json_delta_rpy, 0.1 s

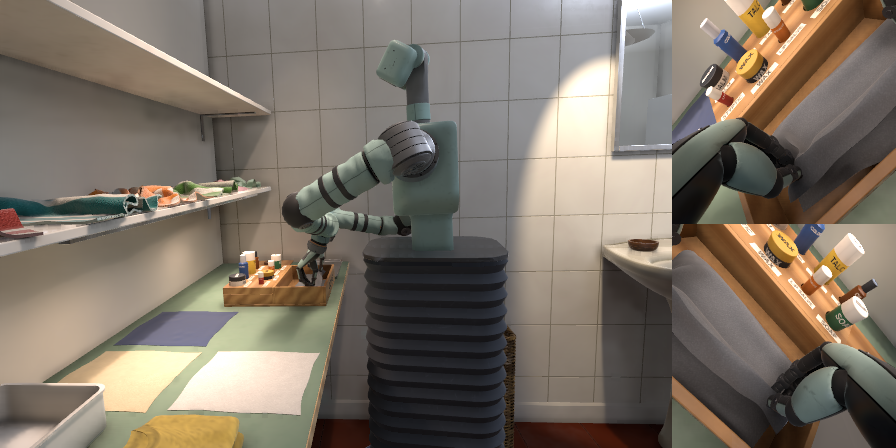R 378 -280 59, -24 -2 -97, 96 10 -24, 0, tips 14 35 103, 17 47 105, 4 47 104. L 358 -97 59, -24 -2 -97, -97 -9 24, 0, tips 17 -38 103, 18 -47 105, 4 -42 102. Base. Camera 14 1196 438, 19 -97 -14, -98 -19 -4

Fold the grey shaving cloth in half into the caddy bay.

{"right": {"position": {"x": -2.2, "y": 0.3, "z": -3.0}}, "left": {"position": {"x": -1.7, "y": -0.6, "z": -3.2}}}
